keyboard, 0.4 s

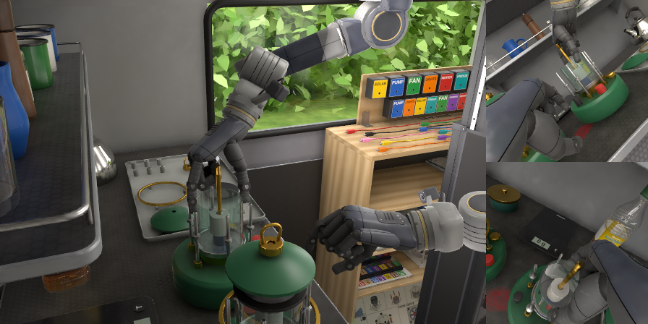R -42 343 632, 10 96 -26, -92 -1 -39, 51, tips 15 2 125, 15 92 126, 6 45 63, -10 43 56, -22 42 51. L 131 415 576, -64 77 6, 76 64 -7, 29, tips 15 -16 124, 15 -77 125, 6 -44 74, -10 -40 66, -21 -39 59. Base. Camera 503, 0 40 92, 100 0 0

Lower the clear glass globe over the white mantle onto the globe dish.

R> r3 z4 thumb -1 -17 -1 index -1 17 -1 L> x1
